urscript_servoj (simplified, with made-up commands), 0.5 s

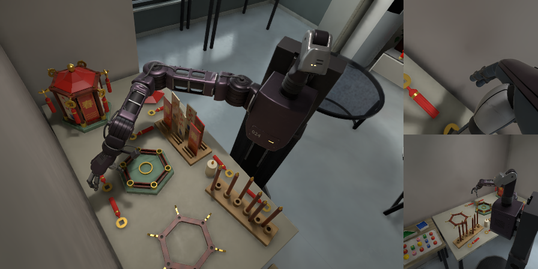R joints 89 71 -92 93 68 -57 45, 548 -374 144, 0 7 -100, 97 -25 -2, 81, tips 13 -11 103, 20 89 104, 5 90 105, -9 34 56, -18 32 50. Torso joints 608. Base. Camera 741 21 910, -57 -25 -78, -54 83 12
servoj([1.5579, 1.2353, -1.6067, 1.6240, 1.1875, -0.9989, 0.7896])
rq_move(0)
set_thumb([0.013, -0.011, 0.103])
set_index([0.020, 0.089, 0.104])
set_middle([0.005, 0.090, 0.105])
set_ring([-0.009, 0.034, 0.056])
set_little([-0.018, 0.032, 0.050])
set_torso([0.608])
set_base([0.000, 0.000, 0.0000])

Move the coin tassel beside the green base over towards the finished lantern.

servoj([1.4965, 1.4137, -1.6001, 1.6093, 1.1583, -0.9391, 0.6953])
set_thumb([0.013, -0.010, 0.103])
